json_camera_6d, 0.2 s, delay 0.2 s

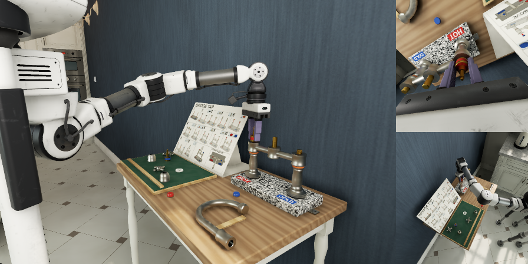R 201 17 847, 0 98 20, -31 -19 93, 26. Base. Camera 372, -1 -98 -20
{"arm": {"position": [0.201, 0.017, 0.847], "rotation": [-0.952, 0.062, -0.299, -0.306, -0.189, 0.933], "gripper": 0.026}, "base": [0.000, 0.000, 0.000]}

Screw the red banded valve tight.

{"arm": {"position": [0.202, 0.017, 0.848], "rotation": [-0.804, -0.113, 0.584, 0.595, -0.162, 0.788], "gripper": 0.000}, "base": [0.000, 0.000, 0.000]}
